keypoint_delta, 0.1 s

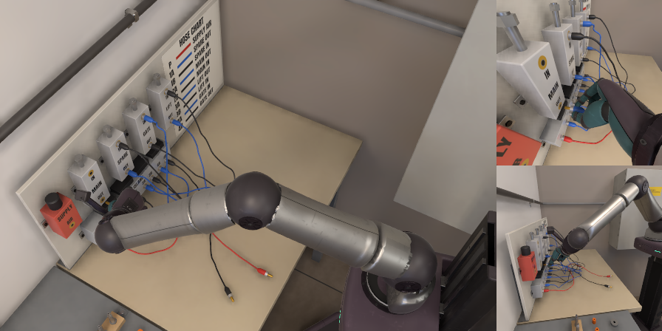R -340 1090 678, -51 80 32, 53 0 85, 2, tips 14 35 124, 16 59 126, 7 45 64, -10 43 57, -22 41 52. Base. Camera 1280, 0 80 59, 100 0 0

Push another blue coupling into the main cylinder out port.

R500500500502500504498500496t502509498i501491497m500500500r500500500l500500500
